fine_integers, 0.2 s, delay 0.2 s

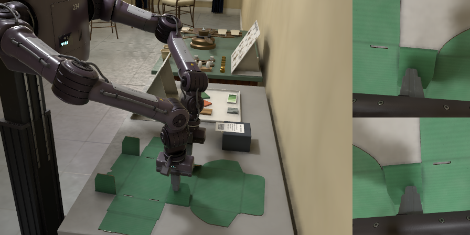R 542 -71 822, -2 16 -99, -99 -14 0, 0. L 522 95 822, 2 -20 -98, 99 14 0, 0. Base. Camera 885 -995 1546, -32 84 -44, 93 36 2
54226,-7093,82154,-22848,19820,1856,0,52220,9503,82242,19531,22532,-2074,0,0,0,0

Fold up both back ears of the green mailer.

46822,-1985,83879,-22365,19407,2798,4000,44735,9703,87538,19950,23020,-1336,4603,-5,-11,-1
